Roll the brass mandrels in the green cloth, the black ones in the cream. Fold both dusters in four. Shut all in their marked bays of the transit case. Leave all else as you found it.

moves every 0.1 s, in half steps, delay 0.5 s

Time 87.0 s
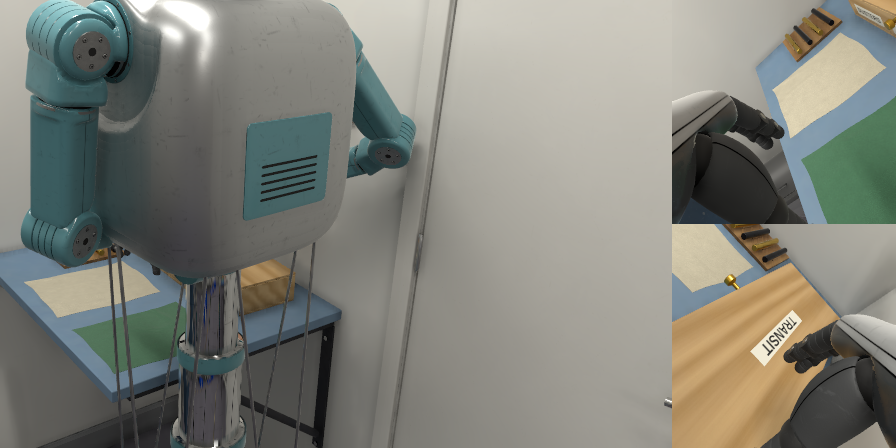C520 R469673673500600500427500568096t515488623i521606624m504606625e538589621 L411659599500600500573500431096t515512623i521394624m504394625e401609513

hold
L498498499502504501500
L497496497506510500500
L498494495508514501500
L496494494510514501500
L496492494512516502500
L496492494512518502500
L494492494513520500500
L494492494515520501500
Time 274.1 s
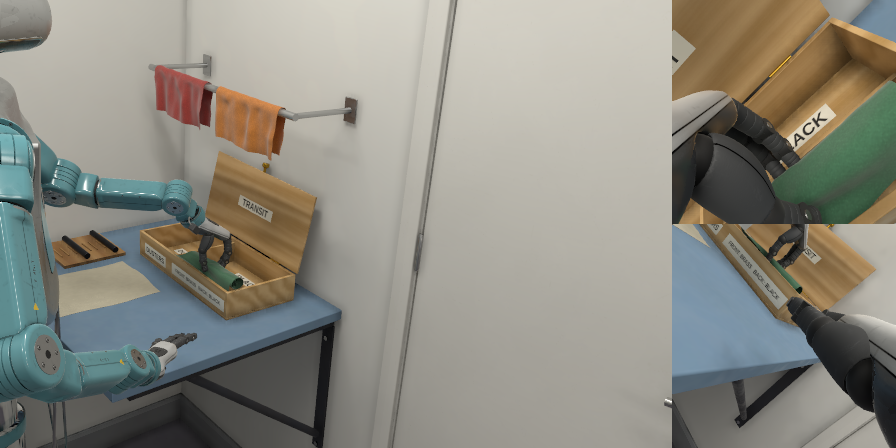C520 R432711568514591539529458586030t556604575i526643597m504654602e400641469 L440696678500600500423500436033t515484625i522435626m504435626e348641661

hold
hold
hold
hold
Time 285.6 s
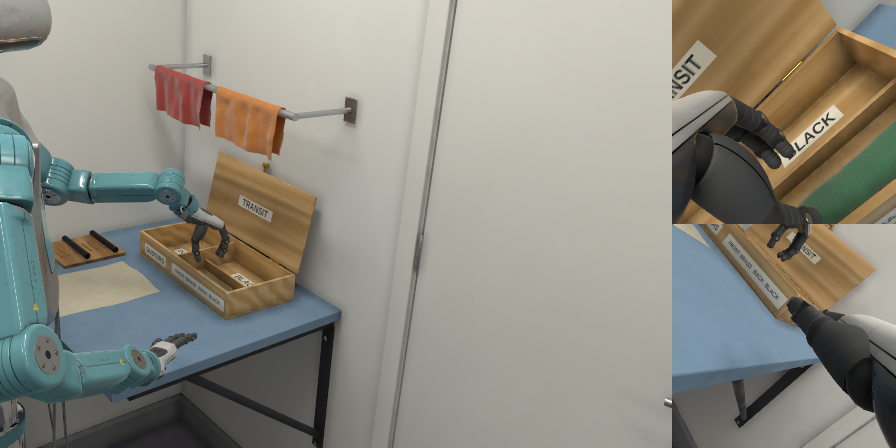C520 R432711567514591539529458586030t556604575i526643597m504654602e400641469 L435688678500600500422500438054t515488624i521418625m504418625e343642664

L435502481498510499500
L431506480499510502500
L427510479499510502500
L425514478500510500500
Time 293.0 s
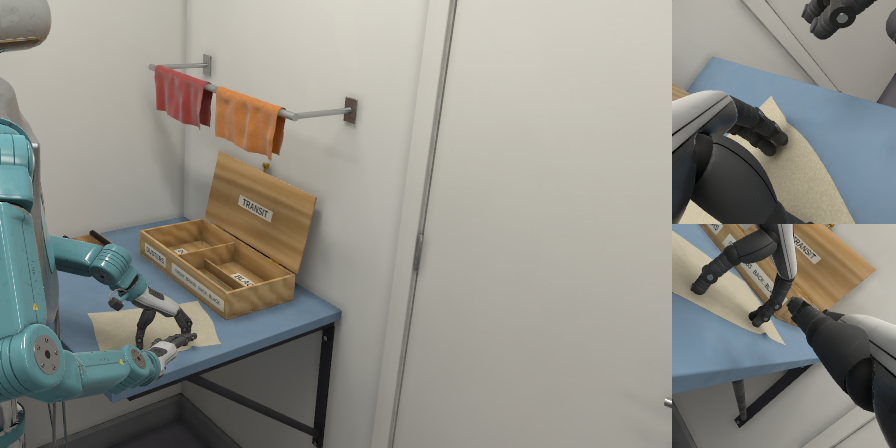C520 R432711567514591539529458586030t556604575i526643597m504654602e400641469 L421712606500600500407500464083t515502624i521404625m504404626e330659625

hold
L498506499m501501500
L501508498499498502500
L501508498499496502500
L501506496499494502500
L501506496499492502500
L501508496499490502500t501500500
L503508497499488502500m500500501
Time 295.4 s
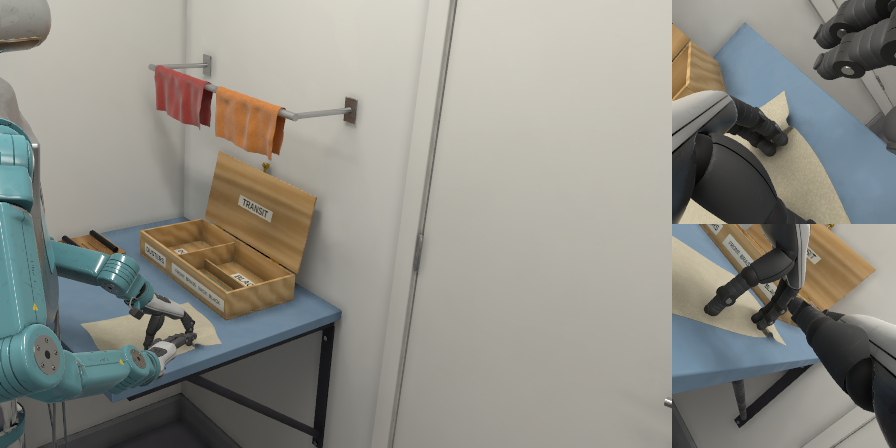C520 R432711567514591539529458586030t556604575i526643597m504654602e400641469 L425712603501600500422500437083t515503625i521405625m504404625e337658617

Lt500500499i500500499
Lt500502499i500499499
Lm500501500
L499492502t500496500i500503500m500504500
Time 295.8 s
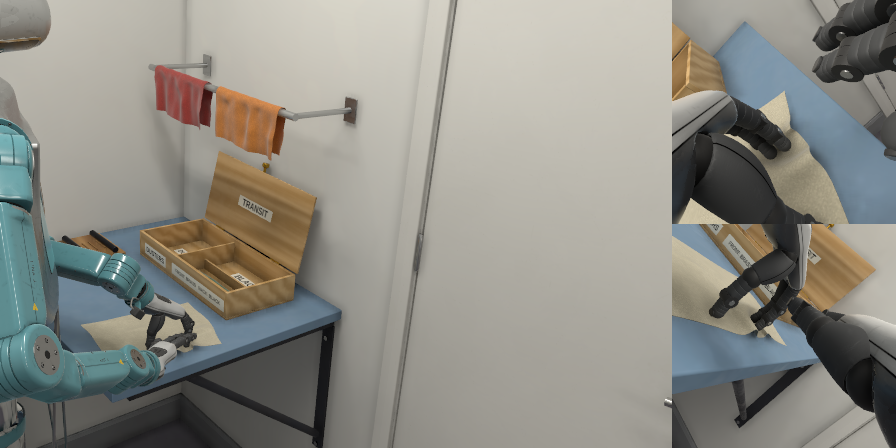C520 R432711567514591539529458586030t556604575i526643597m504654602e400641469 L425712603500600500422500437069t515495626i521412626m504409625e338658616

L494472504t501489500i500508500m500506500e502500520
L491462507t501484500i500511500m500507500e499500532
L489466513t501485498i500511499m500507499
L489476513500498500500t499503499i500501500m500503500
L493488508t499502499i500503500m500506500
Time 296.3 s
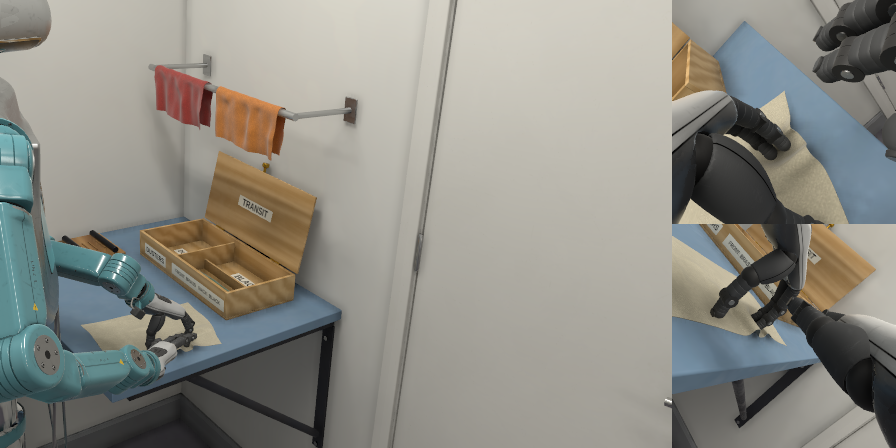C520 R432711567514591539529458586030t556604575i526643597m504654602e400641469 L425712603500600500422500437069t515495625i521412625m504409625e338658616

Lt499499501i500504501m500511501
Lt500497500i500505500m500511500
L500500500t500496500i500505500m500505500
Lt500496500i500504500m500503500
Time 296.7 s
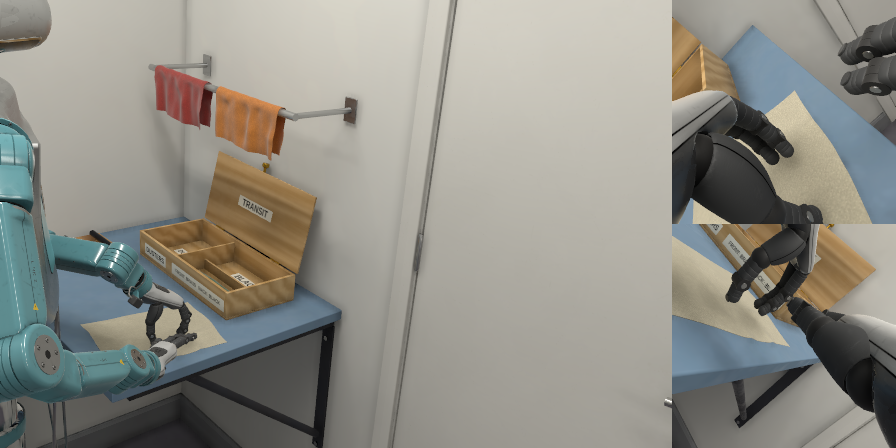C520 R432711568514591539529458586030t556604575i526643597m504654602e400641469 L423706605500600500422500437047t516481625i521422625m504417625e337658621

Lm500502500
Lt500496500
L496498505t500495499i500505499m500503500
L483494519t500499500i500501500m500501500
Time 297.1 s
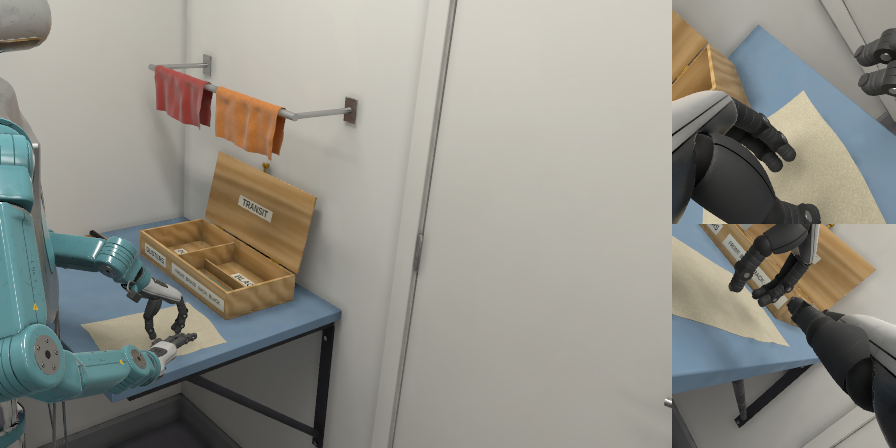C520 R432711567514591539529458586030t556604575i526643597m504654602e400641469 L422704606500600500423500436040t515481624i521426626m504427625e336658621

L472490532501498498500
L467488539i500498500m500499500
L464488542
L460486547503498499500
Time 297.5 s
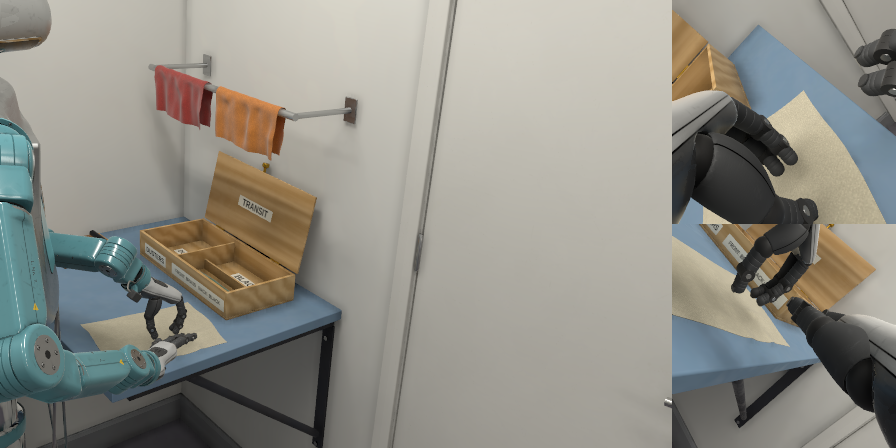C520 R432711567514591539529458586030t556604575i526643597m504654602e400641469 L422704606500600500423500436033t515478624i521430626m504430625e336658621

L457486551
L456486552503498499500e455494544
L453486556e452492547
L452488559501496498500e448488545
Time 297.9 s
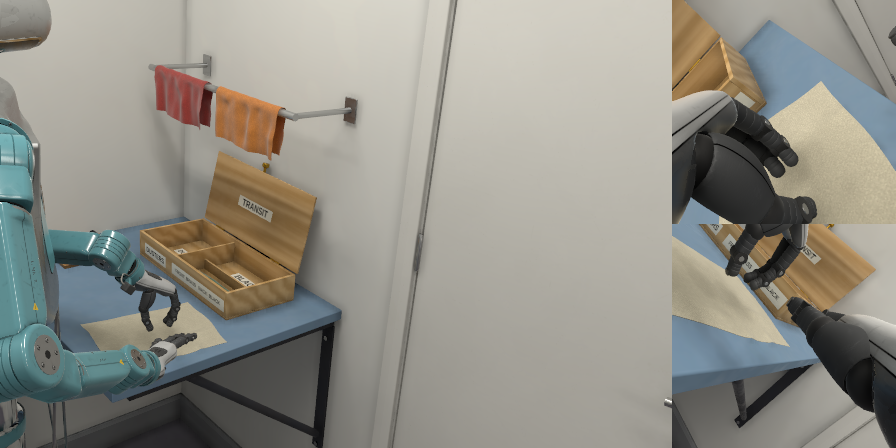C520 R432711568514591539529458586030t556604575i526643597m504654602e400641469 L417702612501600500423501436030t515476624i521431626m504431625e330659625

L451490561
L450492565503498499500
L449496567
L446498568
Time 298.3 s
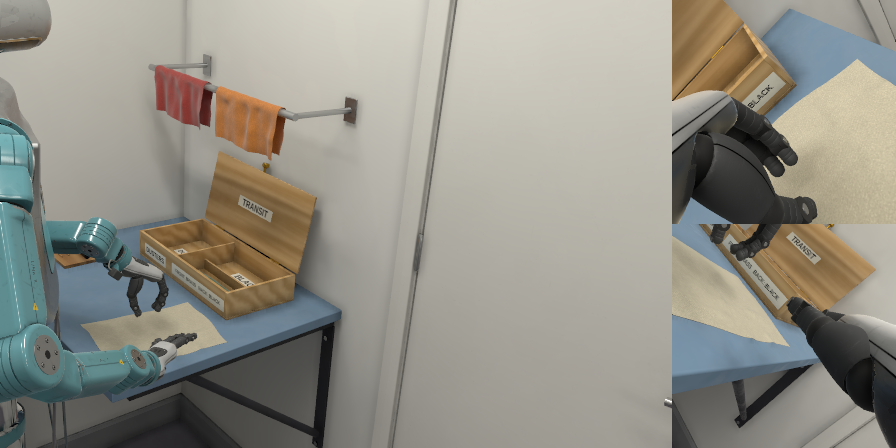C520 R432711567514591539529458586030t556604575i526643597m504654602e400641469 L408699622502600502424503435031t515477624i521430625m504430625e320659633

L446498570
L444498574e443450559
L446498574e445444559
L446498576e447438555
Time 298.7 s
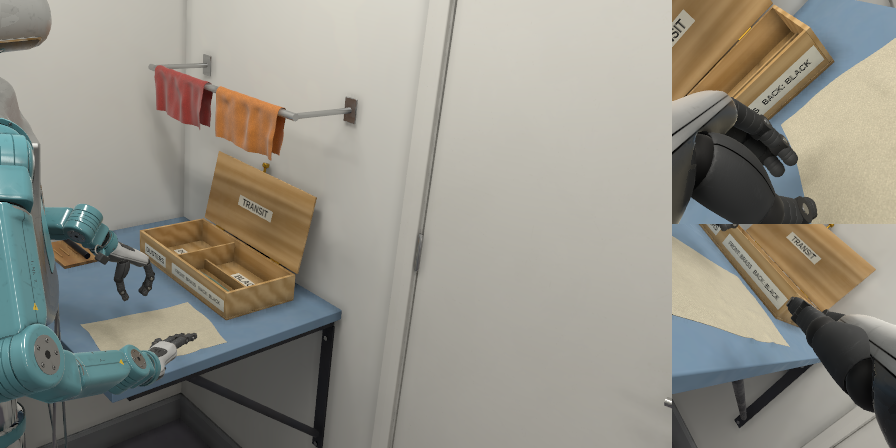C520 R432711567514591539529458586030t556604575i526643597m504654602e400641469 L397696636503600502425504433031t515477624i521430625m504430625e308655643

L446500576e450432552
L448498577e455426550
L447498579e461422546
L447500579e468420542
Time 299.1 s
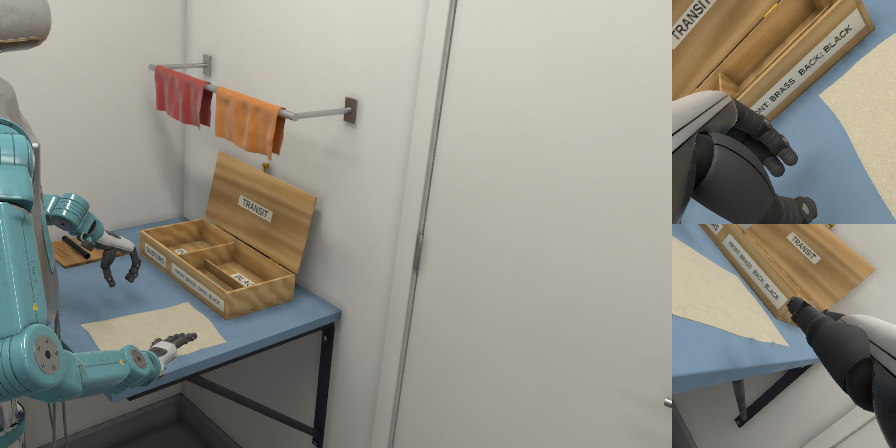C520 R432711567514591539529458586030t556604575i526643597m504654602e400641469 L385696651503600503426504433031t515477624i521430625m504430625e295647655

L448500577e475418540
L448498575e481420536
L449500573e487426530
L451500572e493432525
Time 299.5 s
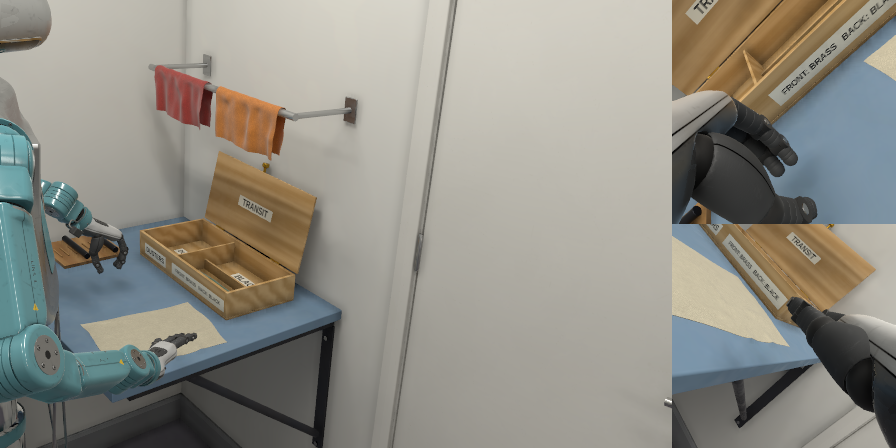C520 R432711567514591539529458586030t556604575i526643597m504654602e400641469 L374695668503600503426504433031t515477624i521430625m504430625e284632666

L452500570e497440520
L455500567e497452514
L456500565e494468504
L457500561e487480495
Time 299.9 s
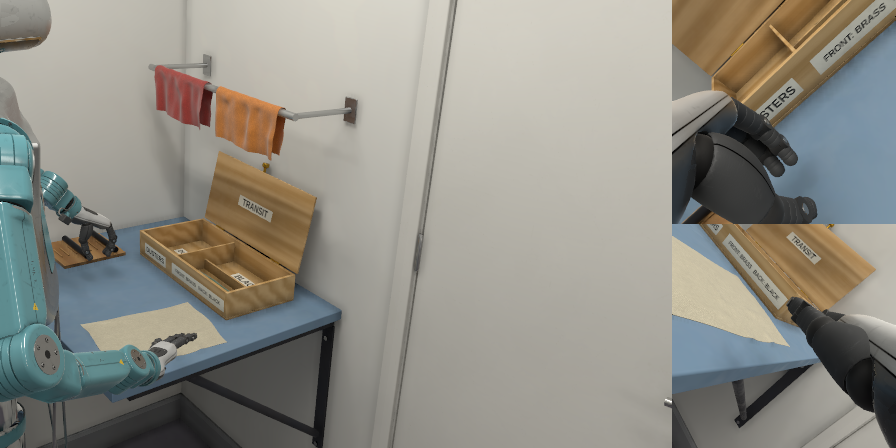C520 R432711568514591539529458586030t556604575i526643597m504654602e400641469 L362695685503600503426504433031t515477624i521430625m504430625e278614675

L459502558e483496488
L461510556e489508490
L464518553
L468522548
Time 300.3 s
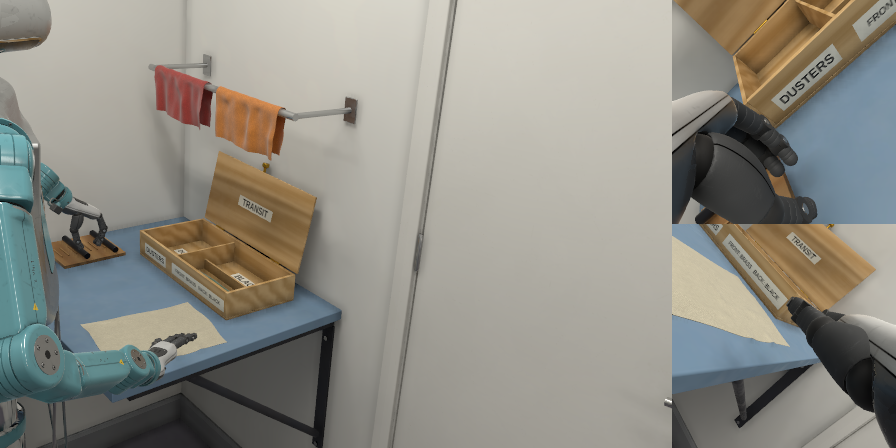C520 R432711567514591539529458586030t556604575i526643597m504654602e400641469 L352695700503600503425504433031t515477624i521430625m504430625e276601680

L470522543
L472522539
L478518533
L490508518
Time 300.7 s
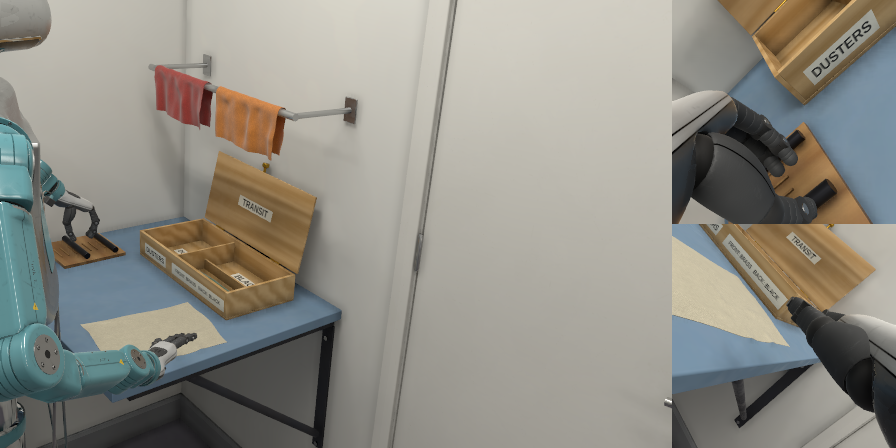C520 R432711567514591539529458586030t556604575i526643597m504654602e400641469 L343696712503600502426504433031t515477624i521430625m504430625e274599678

L497502503
hold
hold
L499508502
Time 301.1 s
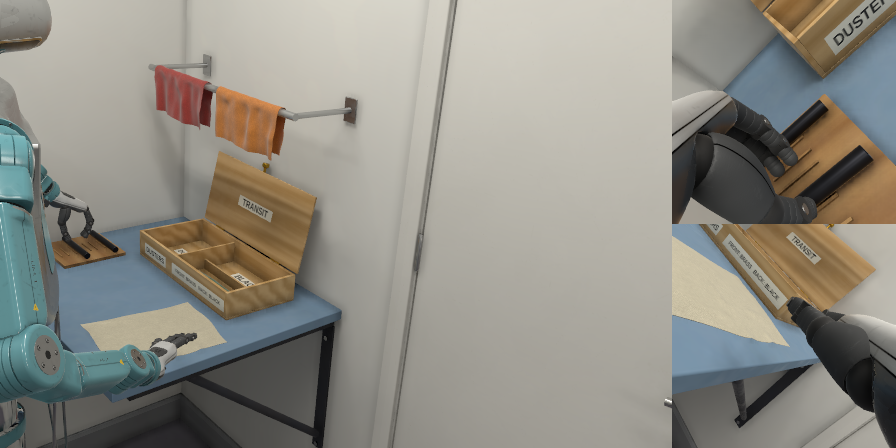C520 R432711567514591539529458586030t556604575i526643597m504654602e400641469 L336701722503600503426504433031t515477624i521430625m504430625e275601679

L499518502500498500500
L500524500
L502526501
L502526501
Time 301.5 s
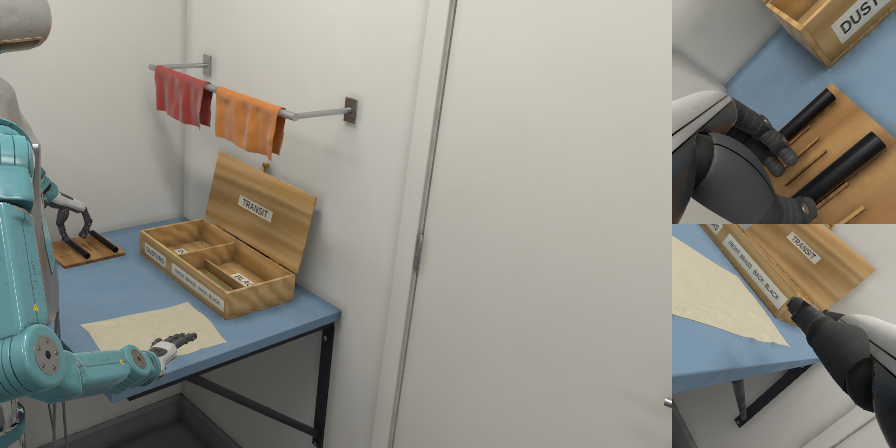C520 R432711567514591539529458586030t556604575i526643597m504654602e400641469 L335702724503600503426504433031t515477624i521430625m504430625e276601679

L502520501
L500512500
hold
hold
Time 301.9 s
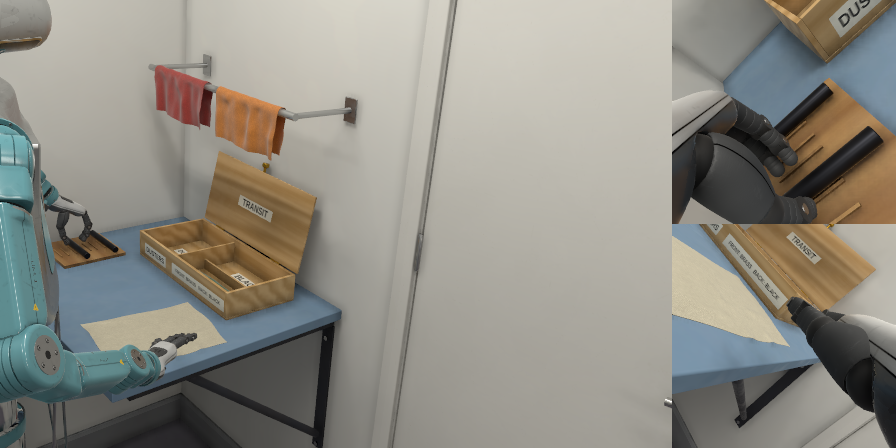C520 R432711567514591539529458586030t556604575i526643597m504654602e400641469 L334705724503600503426504433031t515477624i521430625m504430625e277605679

hold
Lt500497500i500502500m500503500
Lt500495500i500504500m500505500
Li500504500
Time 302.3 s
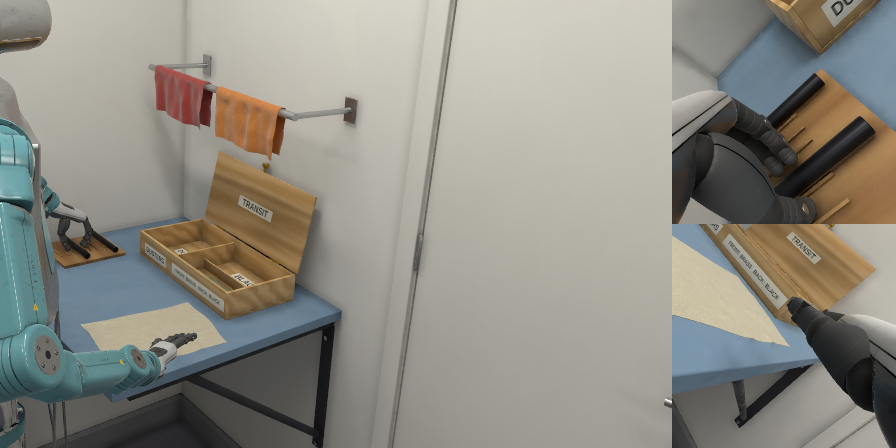C520 R432711567514591539529458586030t556604575i526643597m504654602e400641469 L335709725503600503426504433031t515477624i521430625m504430625e278609678

Lt500495500i500504500m500505500
Lt500495500i500504500m500505500
Lt500495500i500504500m500505500
Lt500494500i500505500m500505500
Lt500494500i500505500m500500499
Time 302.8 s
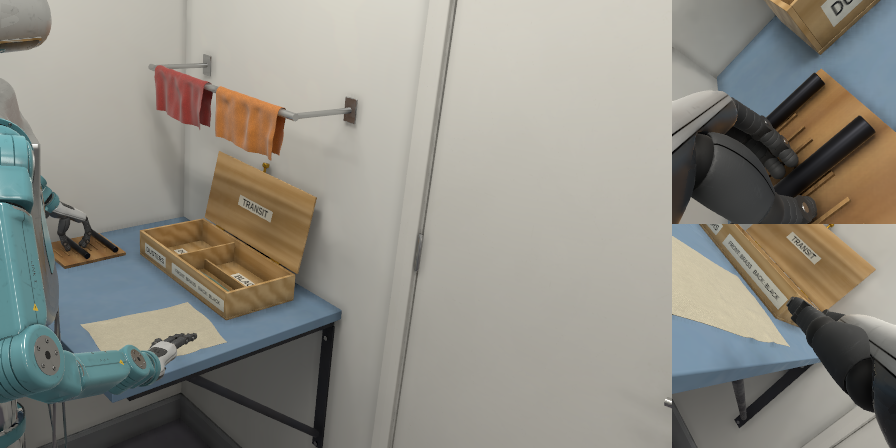C520 R432711567514591539529458586030t556604575i526643597m504654602e400641469 L335709724503600503426504433027t515475625i521433625m504433625e278608678

Lt500499500i500505500m500499500
Lt500497499i500501500m500501500
Lt501486496i500507498m500505499
Lt502476491i499513494m500509497
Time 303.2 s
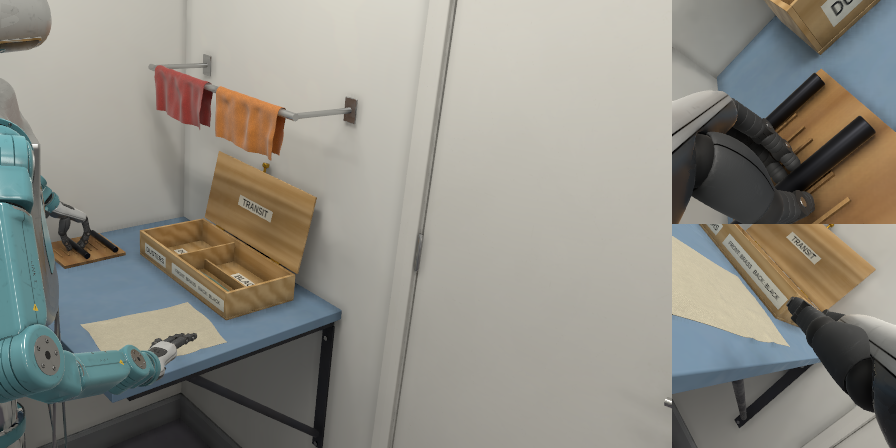C520 R432711567514591539529458586030t556604575i526643597m504654602e400641469 L335709725503600503426504433018t515471625i521438625m504439625e278608678

Lt503470488i499518492m500511496
Lm501510495
Li499518492m501511495
hold
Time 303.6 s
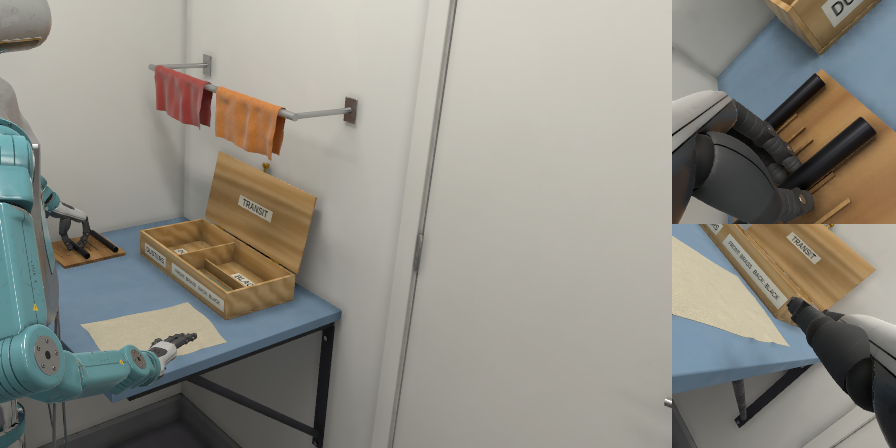C520 R432711567514591539529458586030t556604575i526643597m504654602e400641469 L335709725503600503426504433016t515470625i521440626m504439626e278608678

hold
L500498500
L500494500
L500490500
L502486501
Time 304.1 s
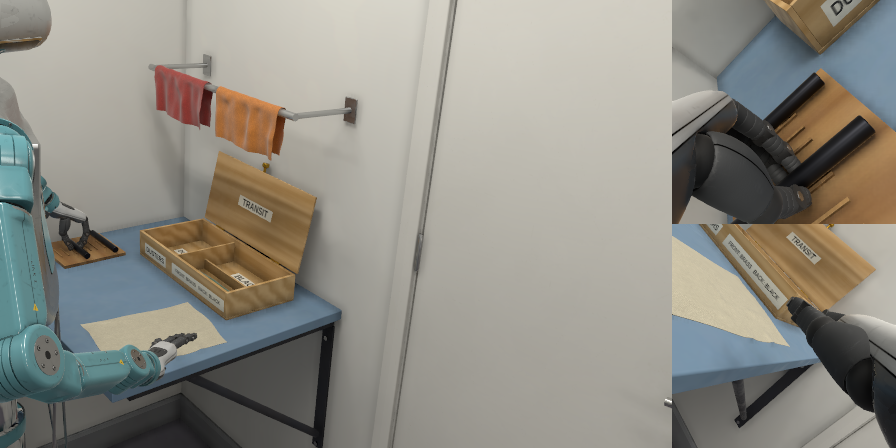C520 R432711567514591539529458586030t556604575i526643597m504654602e400641469 L335710725503600503426504433012t515467624i521441625m504440625e278609678

L500484500
L502484501
L503482499
L501482498
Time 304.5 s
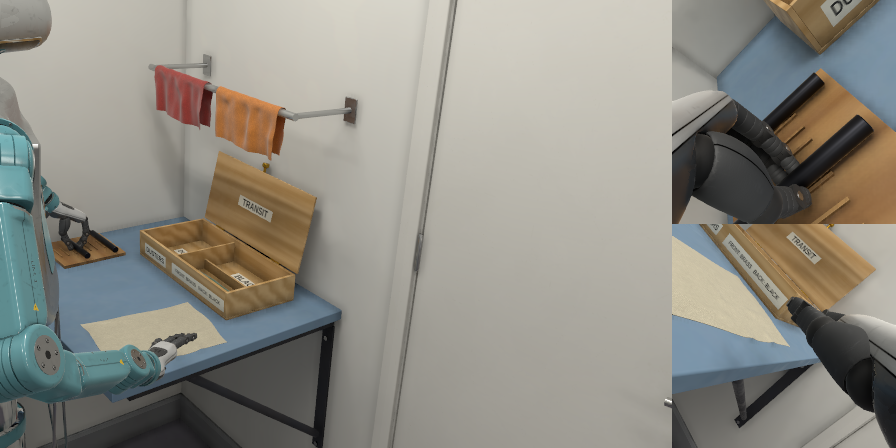C520 R432711568514591539529458586030t556604575i526643597m504654602e400641469 L335709724503600503426504433012t515467624i520441625m504440625e278608678

L501484498
L500488500
L500488500
L500490500
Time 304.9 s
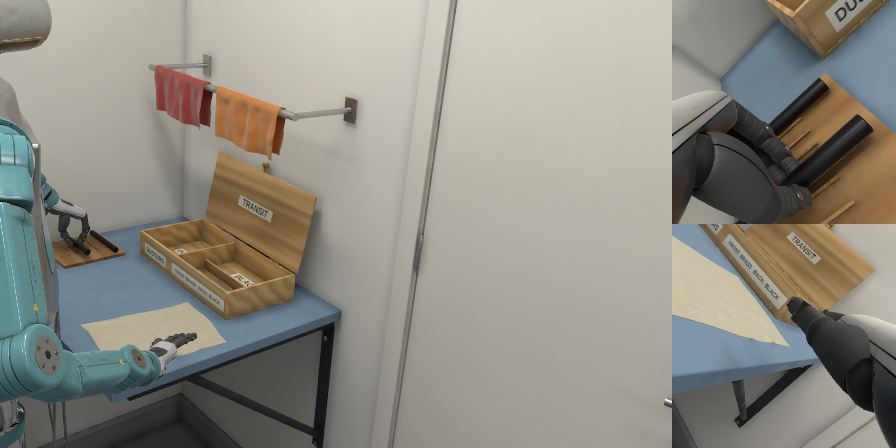C520 R432711568514591539529458586030t556604575i526643597m504654602e400641469 L335707724503600503426504433012t515467624i520441625m504441625e277606678

L500494500
hold
hold
L510490484
